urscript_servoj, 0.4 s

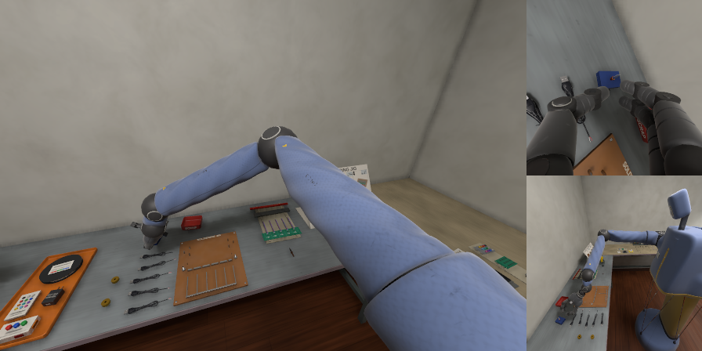R joints 98 1 -118 88 -41 -33 -165, 914 265 885, 67 27 -69, 72 -47 51, 16, tips 0 -20 177, 15 19 178, -15 19 178. Torso joints 678. Base. Head -16 27. Camera 146 -26 1524, 86 -24 -46, -27 -96 0
servoj([1.7171, 0.0161, -2.0654, 1.5349, -0.7167, -0.5707, -2.8749])
rq_move(228)
set_thumb([0.000, -0.020, 0.177])
set_index([0.015, 0.019, 0.178])
set_middle([-0.015, 0.019, 0.178])
set_torso([0.678])
set_base([0.000, 0.000, 0.0000])
set_head([-0.2766, 0.4687])

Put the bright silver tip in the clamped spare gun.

servoj([1.7365, -0.0446, -2.1381, 1.4739, -0.6402, -0.5413, -2.8701])
rq_move(227)
set_torso([0.676])
set_base([0.000, 0.000, 0.0001])
